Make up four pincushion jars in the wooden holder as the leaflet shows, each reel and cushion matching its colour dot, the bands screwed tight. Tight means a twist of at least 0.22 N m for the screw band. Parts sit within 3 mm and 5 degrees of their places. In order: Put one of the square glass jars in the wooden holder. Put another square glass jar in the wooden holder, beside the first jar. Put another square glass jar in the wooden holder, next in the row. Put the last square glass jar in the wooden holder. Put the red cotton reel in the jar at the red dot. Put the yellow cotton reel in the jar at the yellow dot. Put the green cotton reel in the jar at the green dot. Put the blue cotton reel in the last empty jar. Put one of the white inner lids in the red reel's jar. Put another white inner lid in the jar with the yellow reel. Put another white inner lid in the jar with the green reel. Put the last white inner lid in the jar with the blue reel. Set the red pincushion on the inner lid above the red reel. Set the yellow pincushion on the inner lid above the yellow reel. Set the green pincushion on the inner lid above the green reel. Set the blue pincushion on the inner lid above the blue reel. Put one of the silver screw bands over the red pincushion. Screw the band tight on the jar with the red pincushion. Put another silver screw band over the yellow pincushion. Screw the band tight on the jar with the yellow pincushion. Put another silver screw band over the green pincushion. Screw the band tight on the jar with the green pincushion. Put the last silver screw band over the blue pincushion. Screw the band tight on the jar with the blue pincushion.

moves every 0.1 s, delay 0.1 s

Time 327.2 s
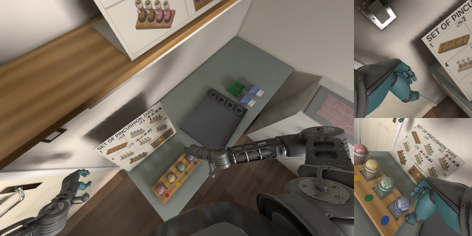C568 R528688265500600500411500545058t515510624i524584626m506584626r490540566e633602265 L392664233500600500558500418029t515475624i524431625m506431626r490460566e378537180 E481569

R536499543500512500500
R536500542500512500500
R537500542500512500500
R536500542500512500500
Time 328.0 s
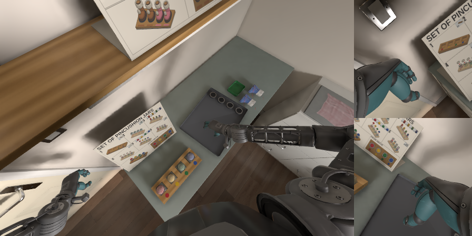C569 R560688301500600500432500573066t515507624i524587626m506588626r490540566e643582261 L392664233500600500558500418029t515475624i524431625m506431626r490460566e378537180 E481569

R536499542500512500500
R536500542500512500500
R536500542501511500500
R536499542501511500500
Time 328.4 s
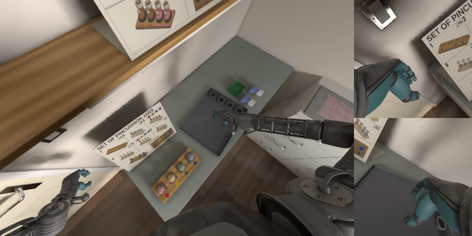C568 R576689319500600499446500584066t515507624i524587626m506588626r490540566e644578261 L392664233500600500558500418029t515475624i524431625m506431626r490460566e378537180 E481569

R536499541500512499500
R535499542500512500500
R536501542500512500500
R536504542501512500500e492508512
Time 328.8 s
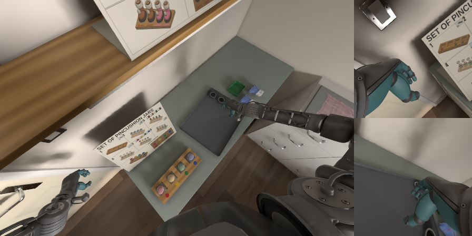C569 R592688337500600500462500592066t515507624i524587626m506588626r490540566e643579263 L392664233500600500558500418029t515475624i524431625m506431626r490460566e377537180 E481569

R534509541501512500500e489510515
R530517536500511499500e486516516
R524524528500510499500e483520518
R514525516500507500500e485519513
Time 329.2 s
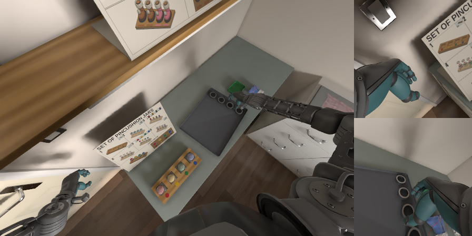C568 R607693354500600500478500598066t515507624i524587626m506588626r490540566e638584269 L392664233500600500558500418029t515475624i524431625m506431626r490460566e378537180 E481569

R506520507501504500500
R503513501
R501505500500501499500
hold
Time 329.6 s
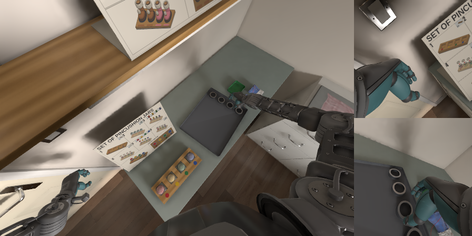C569 R610701358500600500485500599066t515507624i524587626m506588626r490540566e634590272 L392664233500600500558500418029t515475624i524431625m506431626r490460566e378537180 E481569

hold
R500500500
hold
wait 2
R500508500
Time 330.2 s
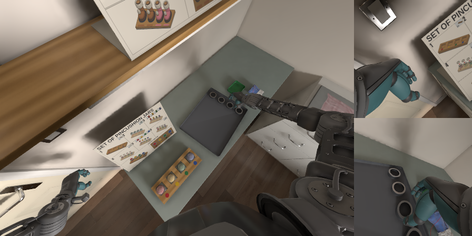C568 R611701359500600500486500599066t515507624i524587626m506588626r490540566e634590273 L392664233500600500558500418029t515475624i524431625m506431626r490460566e378537180 E481569

R500516500
R499520500
R500519500
R500516500
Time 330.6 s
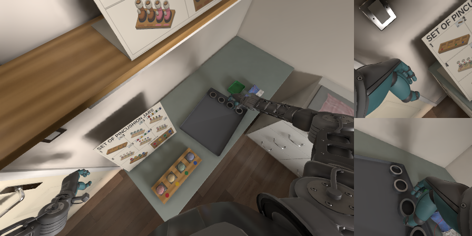C569 R610707359500600500486500599066t515507624i524587626m506588626r490540566e631594274 L392664233500600500558500418029t515475624i524431625m506431626r490460566e378537180 E481569

R500511500
hold
hold
Rt500506500i500497500m500495500
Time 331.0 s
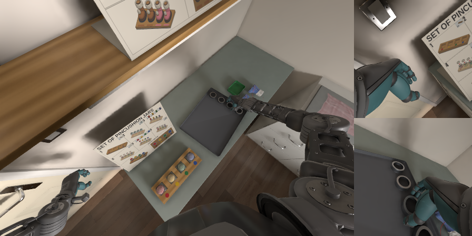C568 R610712358500600500486500599066t515507624i524587626m506588626r490540566e628598275 L392664233500600500558500418029t515475624i524431625m506431626r490460566e378537180 E481569

hold
R500501500t500506500i500497500m500495500
Rt500504500i500497500m500495500
R500500500t500504500i500496500m500495500
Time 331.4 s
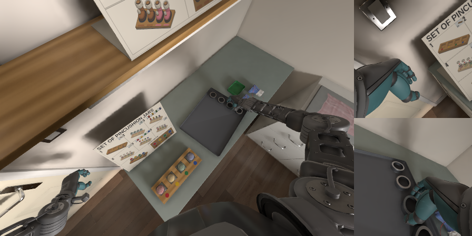C569 R610712359500600500486500599057t515512624i524584626m506583626r490540566e628598275 L392664233500600500558500418029t515475624i524431625m506431626r490460566e378537180 E481569

Rt500499500i500496500m500499500
Ri500496500
Ri500495500
Ri500494500
Rt500505499i500499499m500497499
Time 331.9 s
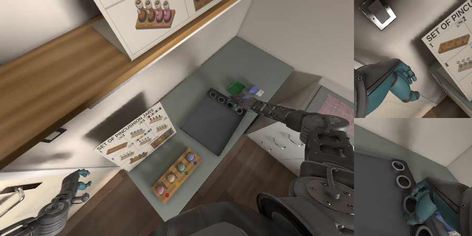C569 R610712359500600500486500599054t515511624i524579626m506581626r490540566e628598275 L392664233500600500558500418029t515475624i524431625m506431626r490460566e378537180 E481569

Rt501512499i499498499m500495499r500500498
Rt501517498i499495499m500493498r500500497
Rt501515499i499493500r500500497
Ri499491499m500492498r500500497
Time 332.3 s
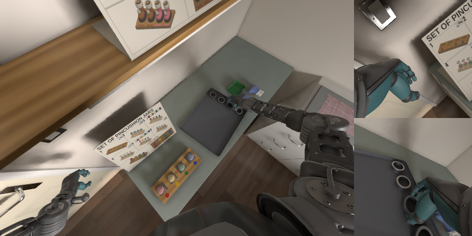C569 R610712359500600500486500599050t515514624i524579625m506580625r490540564e628598275 L392664233500600500558500418029t515475624i524431625m506431626r490460566e378537180 E481569

Rr500500497
Rm500492499r500500497
hold
Rt500516498i499493499m500493499r500501497
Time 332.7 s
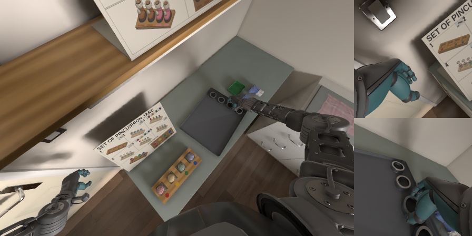C569 R610712359500600500486500599050t515513624i524578625m506579625r490540561e628598275 L392664233500600500558500418029t515475624i524431625m506431626r490460566e378537180 E481569

hold
hold
R500488500500499500500r500501498
R500475500500497500500
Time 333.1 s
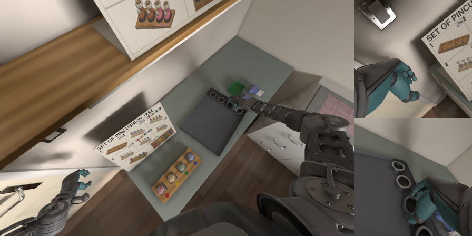C569 R610712359500600500486500599050t515513624i524578625m506579625r490541558e628598275 L392664233500600500558500418029t515475624i524431625m506431626r490460566e378537180 E481569

R501470501500494500500
R499473499500492500500r500501499
R498474499500491500500e508475502
R499473497500491500500e509477498
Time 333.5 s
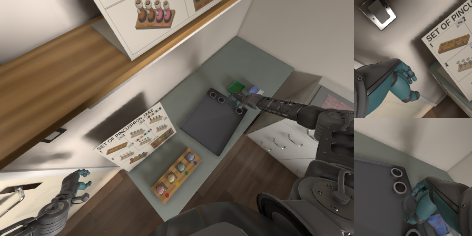C568 R610701359500600500478500598050t515513624i524578625m506579625r490542556e633588274 L392664233500600500558500418029t515475624i524431625m506431626r490460566e377537180 E481569

R496467495500489500500e513479491
R492463490499486500500
R483469482500483501500
R472485470500482501500
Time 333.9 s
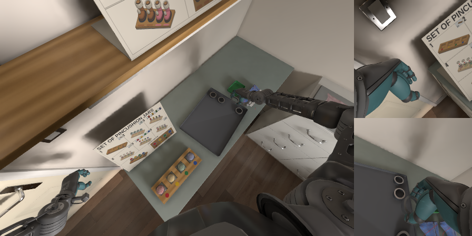C568 R609687357501600500462500592050t515513624i524578625m506579625r490543556e639578271 L392664233500600500558500418029t515475624i524431625m506431626r490460566e378537180 E481569

R465497461499481500500
R462500459499481500500
R463500460500481500500
R463501459500481500500
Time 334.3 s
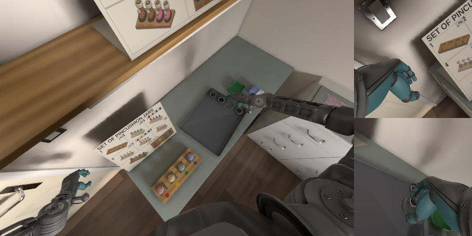C569 R595683342500600500438500578050t515513624i524578625m506579625r490543556e643575264 L392664233500600500558500418029t515475624i524431625m506431626r490460566e378537180 E481569

R462501459499481500500
R462500459499481500500
R463500460500481500500
R463500460500481500500
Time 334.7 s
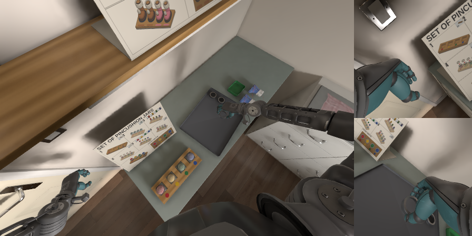C569 R579683324500600500418500557050t515513624i524578625m506579625r490543556e644574262 L392664233500600500558500418029t515475624i524431625m506431626r490460566e378537180 E481569

R462501459499481500500
R462500459499481500500
R463500459499481501500
R463501459499481500500e492507513
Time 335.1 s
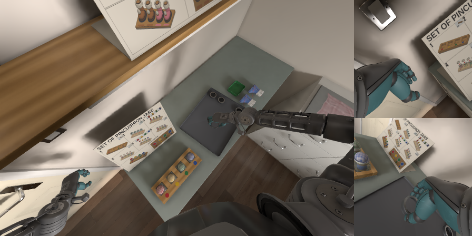C569 R563683307500600500405500532050t515513624i524578625m506579625r490543556e643576263 L392664233500600500558500418029t515475624i524431625m506431626r490460566e378537180 E481569

R463501460500482500500e490510514
R462499461500482500500e489513514
R463500458499481500500e486514517
R463500459500481500500e483517518
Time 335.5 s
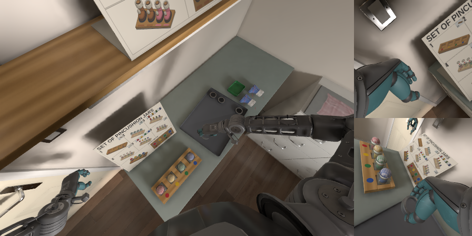C568 R547683289500600500400500504050t515513624i524578625m506579625r490543556e639580269 L392664233500600500558500418029t515475624i524431625m506431626r490460566e378537180 E481569

R463500460500481500500
R463501459499481500500
R463500459499481500500
R464500459500481500500
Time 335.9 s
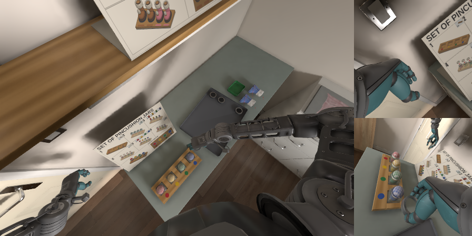C569 R531683271500600500403500475050t515513624i524578625m506579625r490543556e631589277 L392664233500600500558500418029t515475624i524431625m506431626r490460566e377537180 E481569

R464500460500481500500
R463500460499482500500
R463500460500482500500e453523520
R463500459500481500500
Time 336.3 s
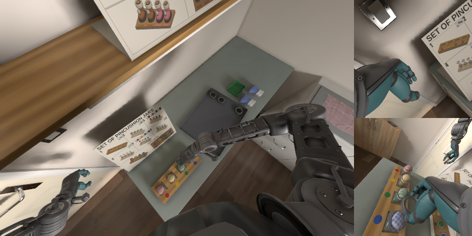C569 R515683254500600500414500449050t515513624i524578625m506579625r490543556e615600286 L392664233500600500558500418029t515475624i524431625m506431626r490460566e377537180 E481569

R463500459500481500500
R463500459499481500500
R464500459499481500500
R464500460500481500500
